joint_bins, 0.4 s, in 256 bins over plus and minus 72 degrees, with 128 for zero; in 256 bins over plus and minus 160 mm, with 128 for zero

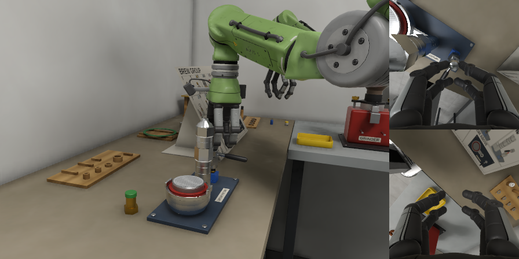R joints 35 -18 72 63 107 163 98, 404 -424 170, 0 0 -100, 90 -43 0, 31, tips 18 -23 146, 18 24 147, -18 24 147, -18 -24 147. L joints -22 -54 80 80 130 134 -73, 335 95 102, 0 0 -100, 70 -71 0, 16, tips 19 15 147, 18 -17 147, -18 -9 143, -18 8 144. Torso joints 803. Base. Camera -9 682 287, 57 -79 -22, -81 -59 3

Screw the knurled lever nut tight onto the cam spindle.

128 128 128 128 128 128 128 63 128 128 128 128 128 128 128 128 128 128 128 128 128 128 128 128 128 128 129 38 128 138 131 128 114 133 128 121 131 128 135 131 128 128 128 128
